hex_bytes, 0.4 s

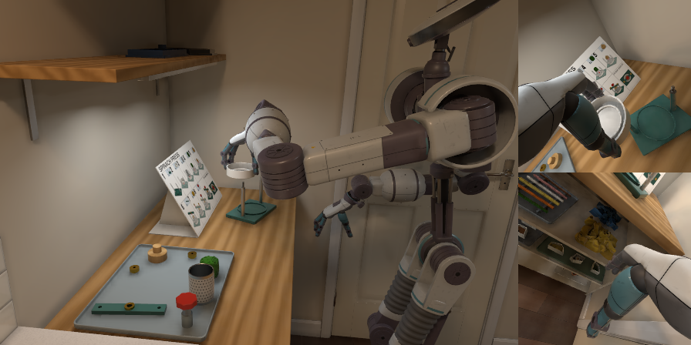R 359 803 1594, 10 99 5, -97 9 23, 119, tips 21 -14 152, 30 130 154, 6 130 155. L -52 461 1457, -1 100 0, 84 1 -54, 105, tips 22 4 153, 30 -121 155, 5 -122 154. Base. Camera 1555, 1 31 95, 100 -3 0

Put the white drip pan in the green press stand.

800800800800800800000800800800800800800800800800C5576E90880280D9603DC800800800800800800800800800800800800
